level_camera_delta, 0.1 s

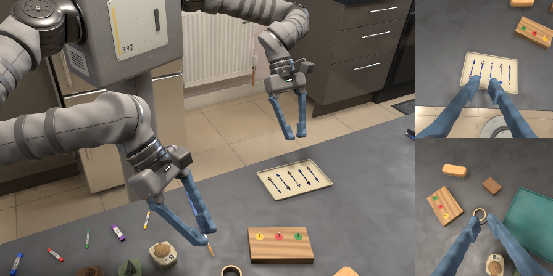R -11 515 405, 53 79 -31, -50 0 -87, 14. L 229 545 748, 20 80 -57, -94 0 -33, 17. Camera 650, 0 60 80, 100 0 0

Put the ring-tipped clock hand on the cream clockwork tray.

R500500500500500500500 L505476529501500500500
